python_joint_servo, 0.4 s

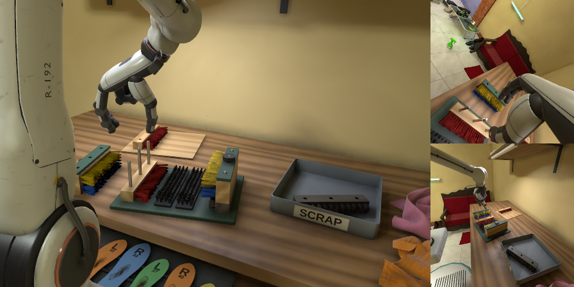R joints -8 3 111 22 74 -140, 518 200 175, 26 5 -97, -23 97 -1, 75, tips 21 18 177, 34 114 178, 9 115 178, -14 57 92, -30 55 83. Torso joints 461. Base. Camera -147 -295 461, 86 35 -38, 39 -92 4
arm.servo_j([-0.139, 0.044, 1.939, 0.389, 1.298, -2.451])
arm.gripper.move(0.075)
arm.move_thumb(0.021, 0.018, 0.177)
arm.move_index(0.034, 0.114, 0.178)
arm.move_middle(0.009, 0.115, 0.178)
arm.move_ring(-0.014, 0.057, 0.092)
arm.move_little(-0.030, 0.055, 0.083)
torso.move(0.461)
base.move(0.000, 0.000, 0.000)

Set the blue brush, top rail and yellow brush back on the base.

arm.servo_j([-0.337, 0.095, 1.916, 0.475, 1.122, -2.270])
arm.move_index(0.034, 0.115, 0.178)
arm.move_ring(-0.014, 0.057, 0.093)
arm.move_little(-0.030, 0.055, 0.084)
